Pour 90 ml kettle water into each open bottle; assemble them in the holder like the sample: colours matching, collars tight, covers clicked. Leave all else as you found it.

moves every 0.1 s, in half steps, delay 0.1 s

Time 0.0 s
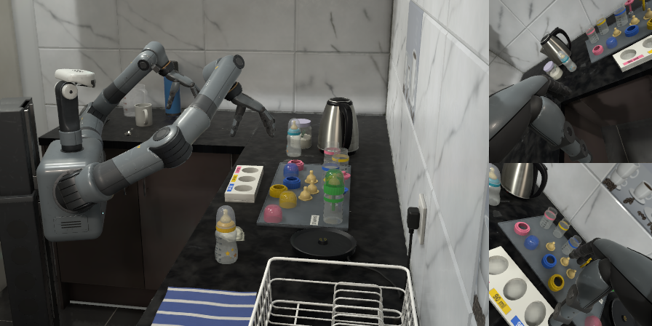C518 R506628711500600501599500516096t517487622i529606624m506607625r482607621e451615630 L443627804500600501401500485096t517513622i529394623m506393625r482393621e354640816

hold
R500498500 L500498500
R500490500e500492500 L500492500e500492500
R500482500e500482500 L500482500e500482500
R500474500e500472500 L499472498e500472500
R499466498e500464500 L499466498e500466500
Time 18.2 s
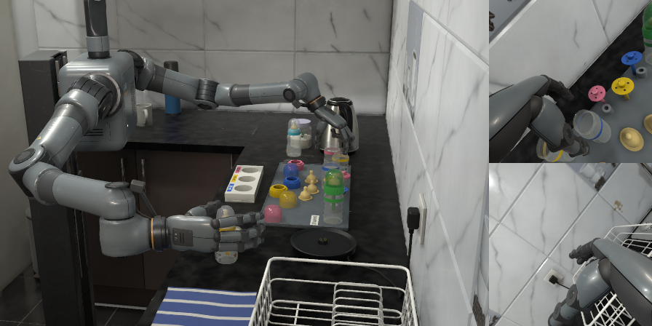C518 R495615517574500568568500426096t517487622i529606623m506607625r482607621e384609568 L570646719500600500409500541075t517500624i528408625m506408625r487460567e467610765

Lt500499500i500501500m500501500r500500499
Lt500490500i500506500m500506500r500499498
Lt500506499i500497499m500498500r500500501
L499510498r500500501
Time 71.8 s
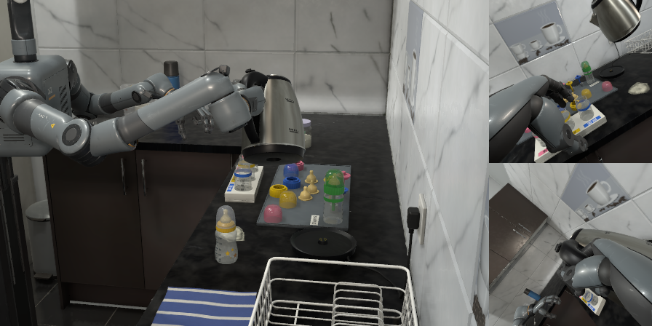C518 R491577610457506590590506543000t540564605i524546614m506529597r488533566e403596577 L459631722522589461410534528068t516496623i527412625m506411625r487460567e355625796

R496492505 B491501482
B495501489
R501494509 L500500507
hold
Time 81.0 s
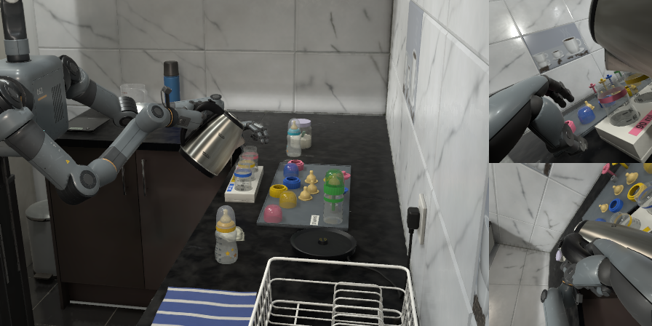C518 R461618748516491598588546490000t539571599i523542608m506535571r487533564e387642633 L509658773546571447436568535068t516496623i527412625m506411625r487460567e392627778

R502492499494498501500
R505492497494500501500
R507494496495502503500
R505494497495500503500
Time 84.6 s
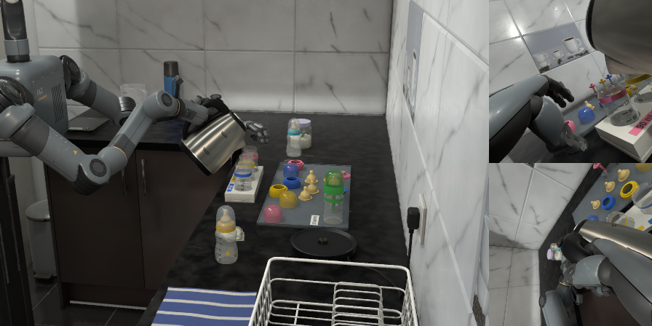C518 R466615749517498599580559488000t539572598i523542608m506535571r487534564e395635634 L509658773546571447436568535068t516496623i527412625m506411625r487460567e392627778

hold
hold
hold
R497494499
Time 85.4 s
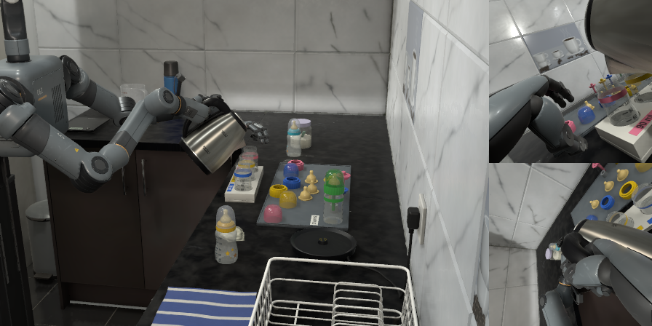C518 R467614749517500599578561487000t539572598i523542608m506535571r487534564e396633635 L509658773546571447436568535068t516496623i527412625m506411625r487460567e392627778

Re507494496
hold
R496494498
hold
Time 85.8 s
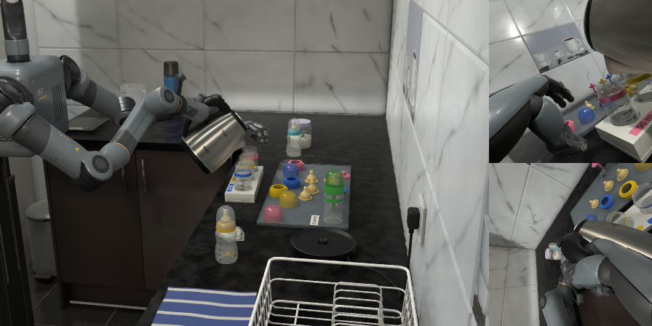C518 R467614750517500599578561487000t539572598i523542608m506535571r487534564e396633635 L509658773546571447436568535068t516496623i527412625m506411625r487460567e392627778

R497492499496500500500
R499492498
R500490500494500501500
R500490500495500503500
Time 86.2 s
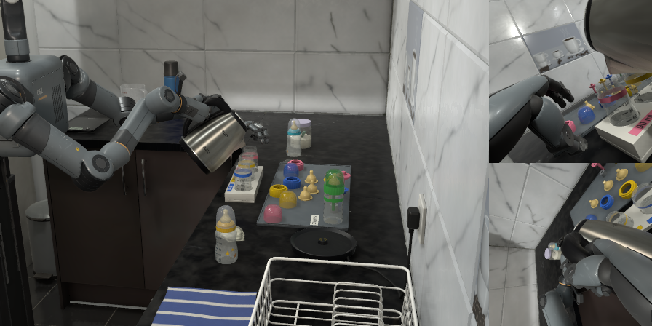C518 R467614750517501599577562486000t539572598i523542608m506535571r487534564e397632635 L509658773546571447436568535068t516496623i527412625m506411625r487460567e392627778

hold
hold
hold
R499494498e511490491
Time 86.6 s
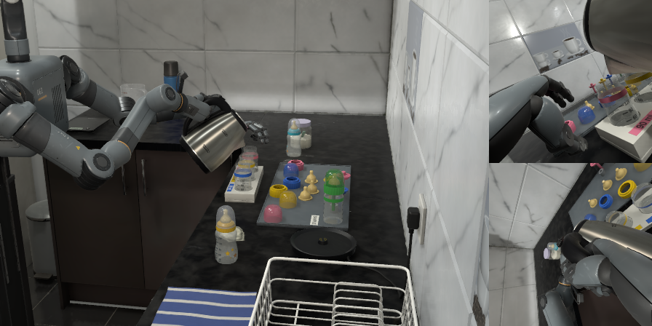C518 R468613750517501599576563486000t539572598i523542608m506535571r487534564e397632636 L509658773546571447436568535068t516496623i527412625m506411625r487460567e392627778

R500492500496500500500e517482490
R502490499494500501500e515484493
R500490500494500501500e510488497
R499492498e506492499
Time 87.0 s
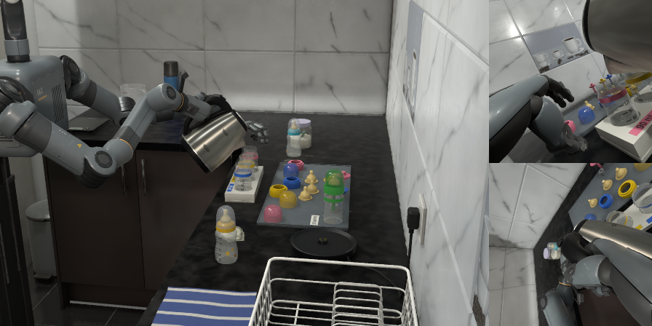C518 R469613750517502599575564486000t539572598i523542608m506535571r487534564e399630635 L509658773546571447436568535068t516496623i527412625m506411625r487460567e391627778

Re503494498
hold
hold
R499492498496500500500
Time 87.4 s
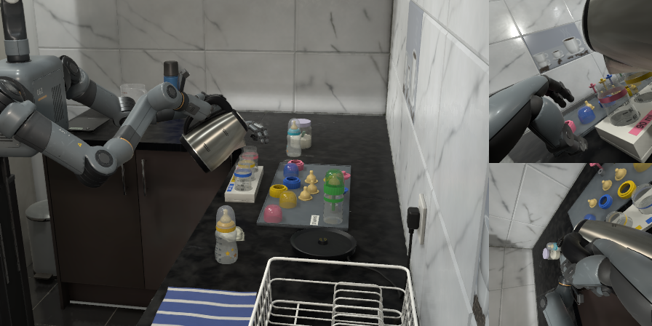C518 R469613750517502599575564486000t539572598i523541608m506535571r487534564e399630635 L509658773546571447436568535068t516496623i527412625m506411625r487460567e392627778

R499490498495500503500
R500490500
R499492498496500500500e505492497
R499492498496500500500e507492496
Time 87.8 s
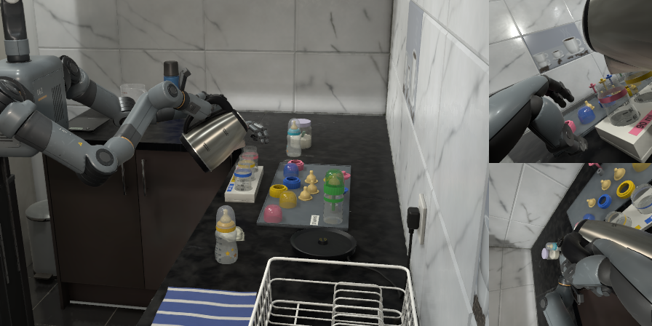C518 R469613750517503599574566485000t539572598i523541608m506535571r487534564e400629635 L509658773546571447436568535068t516496623i527412625m506411625r487460567e392627778

Re505494497
hold
hold
hold
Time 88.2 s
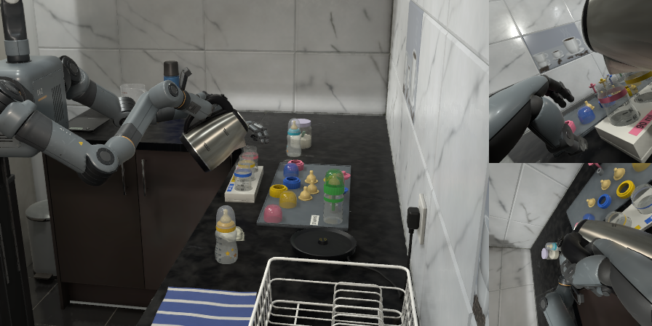C518 R470612750517503599574566485000t539572598i523541608m506535571r487534564e400628635 L509658773546571447436568535068t516496623i527412625m506411625r487460567e391627778

hold
hold
hold
R499492498496500500500
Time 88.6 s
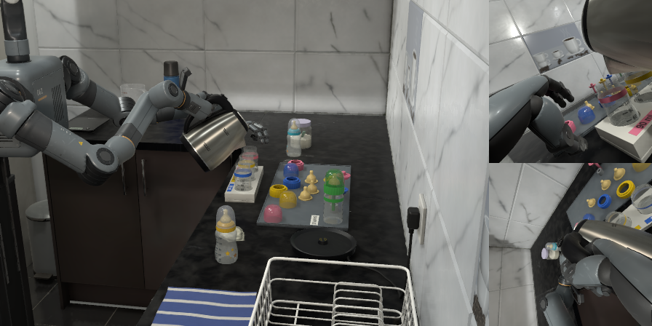C518 R470612750517503599574566485000t539572598i523541608m506535571r487534564e400628635 L509658773546571447436568535068t516496623i527412625m506411625r487460567e391627778

R500490500
R500490500495500503500
R500492500
hold
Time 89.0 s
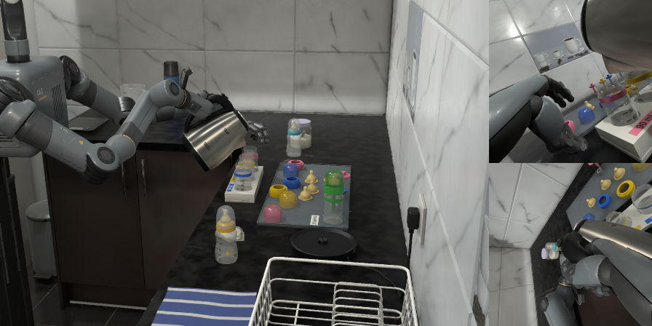C518 R470612750517504599572567485000t539572598i523541607m506535571r487534564e401627636 L509658773546571447436568535068t516496623i527412625m506411625r487460567e391627778

hold
hold
hold
hold
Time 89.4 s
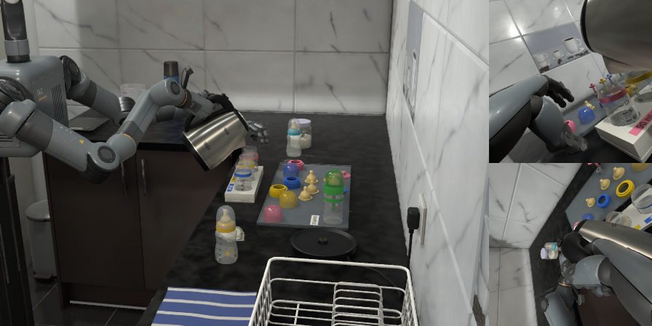C518 R470612750517504599572568485000t539572598i523541607m506535571r487534564e401627636 L509658773546571447436568535068t516496623i527412625m506411625r487460567e391627778

hold
R499492498496500500500
R499490498495500503500
R500490500
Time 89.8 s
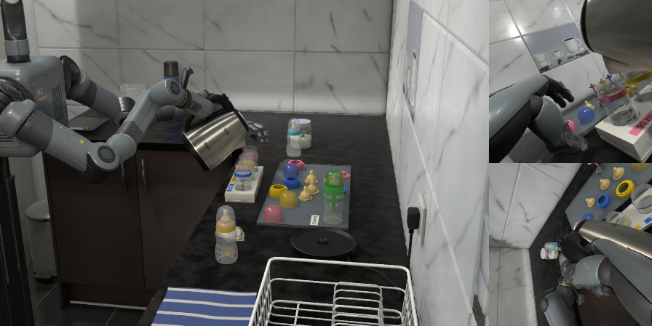C518 R471612750517504599572568485000t539572598i523541607m506535571r487534564e402627636 L509658773546571447436568535068t516496623i527412625m506411625r487460567e391627778

R500490500494500501500
hold
hold
hold
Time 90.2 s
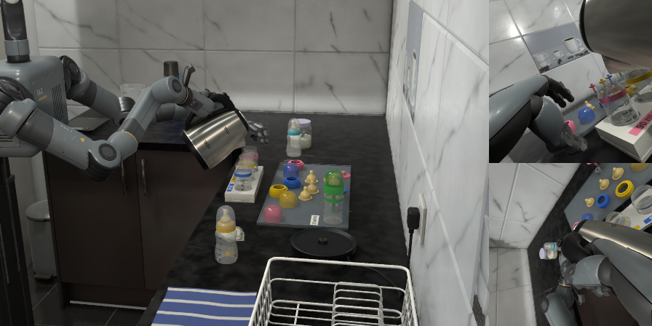C518 R471611750517505598571569484000t539572598i523541607m506535571r487534564e402626636 L509658773546571447436568535068t516496623i527412625m506411625r487460567e391627778

hold
hold
hold
hold
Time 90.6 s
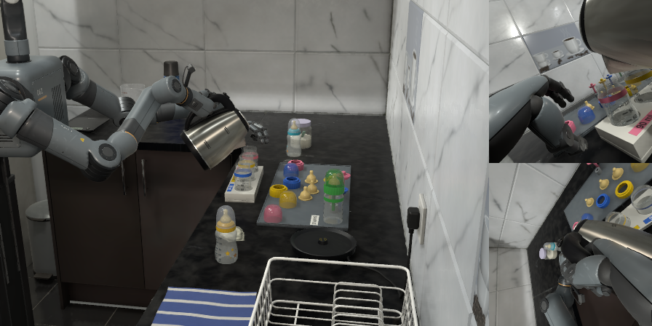C518 R471611750517505598571569484000t539572598i523541607m506535571r487534564e402626636 L509658773546571447436568535068t516496623i527412625m506411625r487460567e391627778

R499492498497500502500
R500492500
R500490500495500503500
R500492500
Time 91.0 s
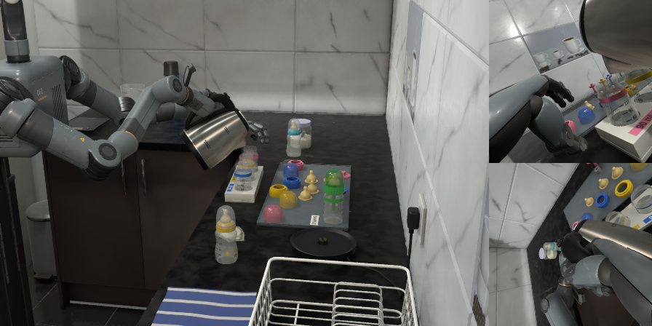C518 R472611751516505598570570484000t539572598i523541607m506535571r487534564e402625637 L509658773546571447436568535068t516496623i527412625m506411625r487460567e391627778

R499492498
Re504492495
hold
hold
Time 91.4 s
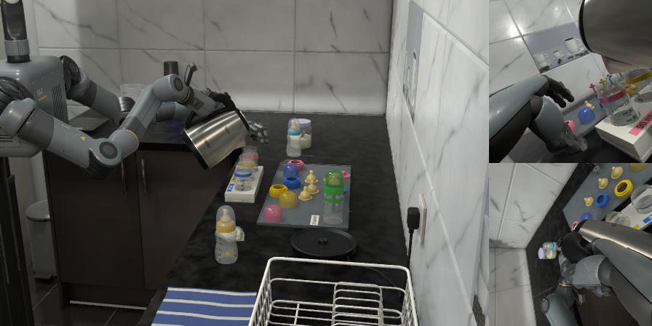C518 R472610751516506598569570484000t539572598i523541607m506535571r487534564e403625637 L509658773546571447436568535068t516496623i527412625m506411625r487460567e391627778

hold
hold
hold
hold
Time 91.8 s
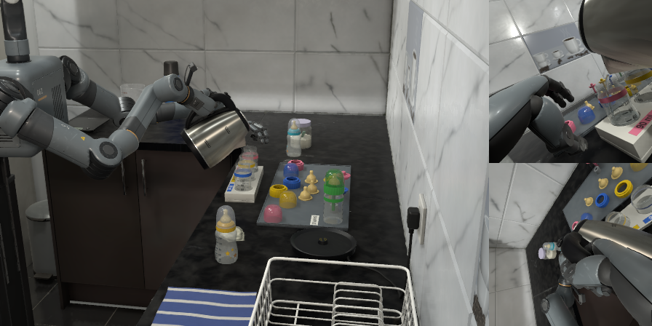C518 R472610751516506598569570484000t539572598i523541607m506535571r487534564e403625637 L509658773546571447436568535068t516496623i527412625m506411625r487460567e391627778

R489500497497500495500
R482506494498500489500
R479510492499500487500
R479506492502500487500e485520483
